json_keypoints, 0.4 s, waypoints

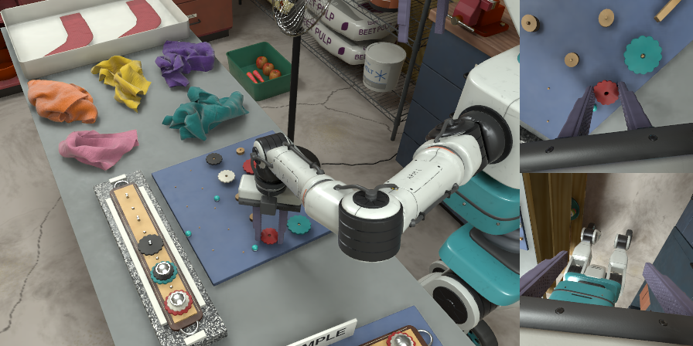R 425 -85 280, -29 12 -95, -2 -99 -12, 128. L 259 502 32, 0 0 -100, -69 -72 0, 40. Base. Camera -301 909 923, 59 -40 -71, -56 -83 0
{"right": {"points": [460.1, -99.6, 393.8, 426.4, -11.6, 288.9, 423.7, -158.5, 271.0]}, "left": {"points": [259.0, 501.7, 151.8, 238.4, 480.4, 31.7, 279.8, 524.0, 31.9]}, "base": [0.0, 0.0, 0.000]}

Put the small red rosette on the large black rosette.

{"right": {"points": [460.1, -99.4, 393.8, 426.4, -11.4, 288.9, 423.7, -158.3, 271.0]}, "left": {"points": [259.0, 501.7, 157.8, 238.6, 480.6, 37.7, 279.7, 523.8, 37.9]}}
